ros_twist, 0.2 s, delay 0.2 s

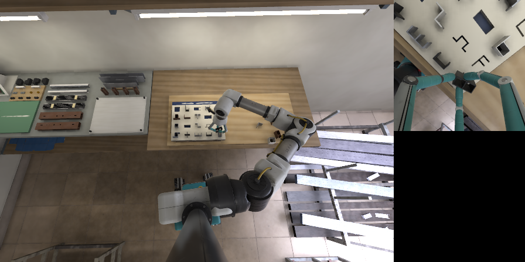R 419 -203 941, -1 -1 -100, 20 -98 0, 21, tips 0 -16 199, 15 8 199, -15 8 199. Base. Camera 33 -18 1975, 36 -5 -93, -14 -99 0

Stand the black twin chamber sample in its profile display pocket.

twist: {linear: {x: 0.095, y: 0.237, z: -0.001}, angular: {x: -0.01, y: 0.00, z: -0.39}}
gripper: {position: 0.006}
thumb: {thumb_x: 0.000, thumb_y: 0.000, thumb_z: 0.000}
index: {index_x: 0.000, index_y: 0.000, index_z: 0.000}
middle: {middle_x: 0.000, middle_y: 0.000, middle_z: 0.000}
cmd_vel: {linear: {x: 0.000, y: 0.000}, angular: {z: 0.00}}
